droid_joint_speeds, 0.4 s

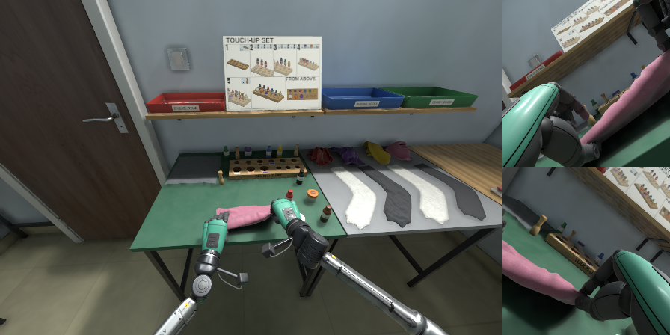R joints 22 37 -46 111 -21 -39 61, 546 -78 804, 55 15 -82, 79 22 57, 0, tips 16 39 125, 16 52 126, 6 45 63, -10 43 56, -22 41 51. L joints 1 19 -32 101 -93 -30 107, 529 89 777, 82 -9 -57, -57 5 -82, 21, tips 15 -22 124, 15 -72 125, 6 -44 74, -10 -40 66, -21 -39 59. Torso joints 230. Base. Head 0 28. Camera 154 0 1296, 81 0 -59, 0 -100 0

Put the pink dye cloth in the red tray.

[0.03, 0.00, -0.02, -0.01, 0.05, -0.02, -0.03, 1.00, 0.000, 0.000, 0.000, 0.000, 0.000, 0.000, 0.000, 0.000, 0.000, 0.000, 0.000, 0.000, 0.000, 0.000, 0.000, -0.01, 0.01, 0.00, 0.00, 0.00, 0.00, 0.01, 0.78, 0.000, -0.003, 0.000, 0.000, 0.003, -0.001, 0.000, 0.000, 0.000, 0.000, 0.000, 0.000, 0.000, 0.000, 0.000, 0.000, 0.000, 0.000, 0.000, 0.00, 0.00]
